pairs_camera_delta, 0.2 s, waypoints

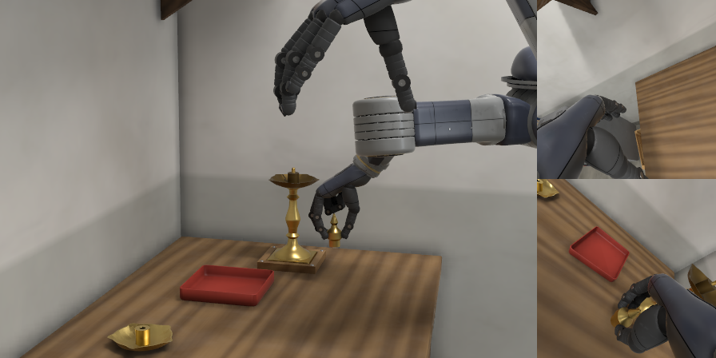R 131 103 1589, 0 98 20, -97 -5 24, 22, tips 14 29 124, 25 65 126, 6 66 125, -10 43 56, -22 42 51. L 77 -77 785, 0 98 20, 100 -1 7, 96, tips 15 12 123, 21 -106 124, 4 -106 125, -13 -107 122, -28 -104 102. Base. Camera 528, 1 -98 -20

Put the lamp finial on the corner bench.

R: position x=+4 y=+43 z=+3 rotation rx=+0.1 ry=+2.7 rz=+0.5 grip=-15 thumb thumb_x=+2 thumb_y=+20 thumb_z=-7 index index_x=-3 index_y=-11 index_z=-3 middle middle_x=+0 middle_y=-9 middle_z=-3 ring ring_x=+0 ring_y=+0 ring_z=+0 little little_x=+0 little_y=+0 little_z=+0 | L: position x=+0 y=+1 z=+0 rotation rx=-0.1 ry=+0.0 rz=+0.0 | base forward=+0 left=+0 turn_left=+0.0
